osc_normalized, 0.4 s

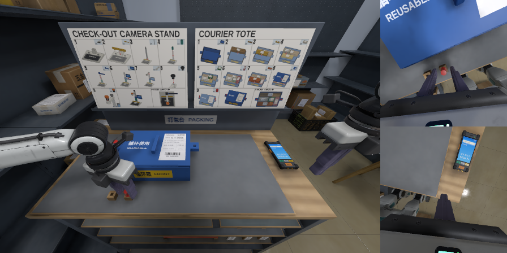R 378 -382 166, 0 0 -100, 10 -99 0, 0. L 364 222 50, 0 0 -100, -26 -97 0, 44. Base. Head 0 38. Camera 156 0 504, 79 0 -62, 0 -100 0

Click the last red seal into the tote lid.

[0.000, 0.000, 0.000, 0.000, 0.000, 0.000, 1.00, 0.000, 0.001, -0.003, 0.000, 0.000, 0.000, 0.94, 0.000, 0.000, 0.000, 0.000, 0.000]
